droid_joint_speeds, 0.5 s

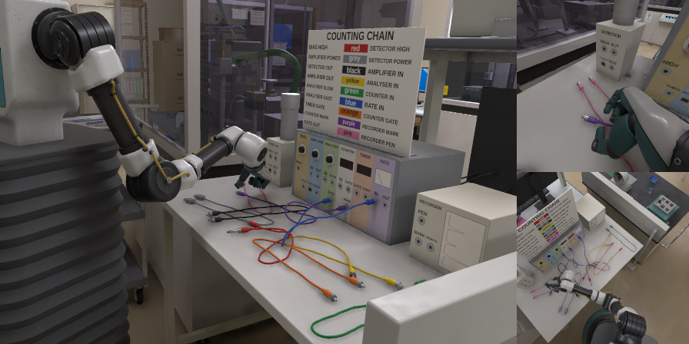R joints 13 15 94 37 -65 18, 535 -226 841, 5 53 -85, 99 -12 -2, 15, tips 17 26 106, 17 68 108, 6 43 74, -10 40 66, -22 39 59. Torso joints 380. Base. Camera -551 -1000 1266, 80 53 -27, 56 -83 3

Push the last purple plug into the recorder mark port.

[0.00, -0.04, -0.03, -0.01, 0.03, -0.07, 0.84, 0.000, 0.000, 0.000, 0.000, 0.000, 0.000, 0.000, 0.000, 0.000, 0.000, 0.000, 0.000, 0.000, 0.000, 0.000, 0.000, 0.000, 0.000, 0.000]
